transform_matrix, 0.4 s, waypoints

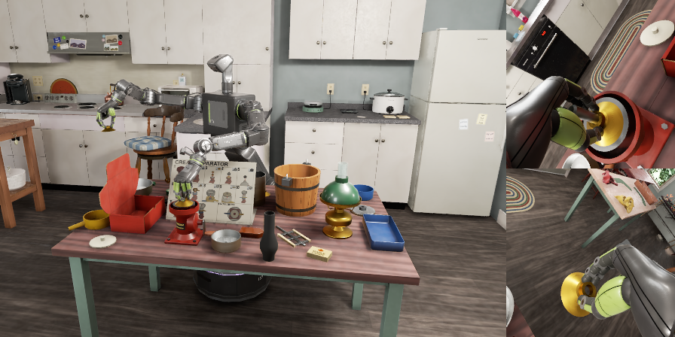R 606 -304 377, 0 0 -100, 90 -43 0, 19, tips 15 28 125, 23 60 125, 7 64 125, -10 43 56, -22 42 51. L 651 412 182, 4 6 -100, -99 -12 -4, 19, tips 15 -28 124, 24 -64 126, 6 -60 124, -10 -43 56, -22 -42 51. Base. Camera 1487 1588 748, -69 -66 -30, -69 73 1
right matrix: 0.433 0.902 0.001 0.606 0.902 -0.433 0.000 -0.304 0.000 0.001 -1.000 0.377; gripper: 0.019; thumb: 0.015 0.028 0.125; index: 0.023 0.060 0.125; middle: 0.007 0.064 0.125; ring: -0.010 0.043 0.056; little: -0.022 0.042 0.051
left matrix: 0.122 -0.992 0.036 0.651 -0.991 -0.120 0.057 0.412 -0.052 -0.042 -0.998 0.182; gripper: 0.019; thumb: 0.015 -0.028 0.124; index: 0.024 -0.064 0.126; middle: 0.006 -0.060 0.124; ring: -0.010 -0.043 0.056; little: -0.022 -0.042 0.051
base: 0.000 0.000 0.000

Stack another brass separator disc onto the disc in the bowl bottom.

right matrix: 0.432 0.902 0.002 0.607 0.902 -0.432 -0.001 -0.303 0.000 0.002 -1.000 0.377; gripper: 0.004; thumb: 0.017 0.040 0.122; index: 0.022 0.052 0.122; middle: 0.006 0.060 0.124; ring: -0.011 0.043 0.056; little: -0.021 0.041 0.052
left matrix: 0.115 -0.993 0.035 0.651 -0.992 -0.113 0.056 0.412 -0.052 -0.041 -0.998 0.183; gripper: 0.029; thumb: 0.015 -0.023 0.124; index: 0.024 -0.068 0.126; middle: 0.006 -0.065 0.124; ring: -0.011 -0.043 0.057; little: -0.022 -0.041 0.052
